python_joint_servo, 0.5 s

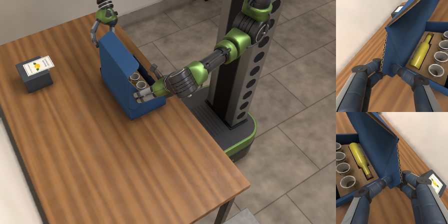R joints 15 0 92 44 -103 -6, 535 -168 170, 62 52 -58, 78 -47 41, 0, tips 0 -6 143, 12 10 145, -12 5 146. L joints 13 -1 93 44 -102 -4, 534 158 170, 63 -51 -58, -77 -48 -41, 0, tips 0 5 143, 12 -11 144, -12 -8 146. Torso joints 787. Base. Camera 857 865 1099, -32 -51 -80, -85 53 1
right.servo_j([0.258, 0.003, 1.607, 0.764, -1.805, -0.103])
right.gripper.move(0.000)
right.move_thumb(0.000, -0.006, 0.143)
right.move_index(0.012, 0.010, 0.145)
right.move_middle(-0.012, 0.005, 0.146)
left.servo_j([0.230, -0.016, 1.631, 0.767, -1.775, -0.065])
left.gripper.move(0.000)
left.move_thumb(0.000, 0.005, 0.143)
left.move_index(0.012, -0.011, 0.144)
left.move_middle(-0.012, -0.008, 0.146)
torso.move(0.787)
base.move(0.000, 0.000, 0.000)

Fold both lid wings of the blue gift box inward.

right.servo_j([0.144, -0.208, 1.790, 0.917, -1.396, 0.445])
right.move_thumb(0.000, 0.013, 0.132)
right.move_index(0.012, -0.002, 0.139)
right.move_middle(-0.012, -0.017, 0.134)
left.servo_j([0.100, -0.221, 1.807, 0.901, -1.349, 0.489])
left.move_thumb(0.000, -0.014, 0.132)
left.move_index(0.012, 0.002, 0.138)
left.move_middle(-0.012, 0.013, 0.135)
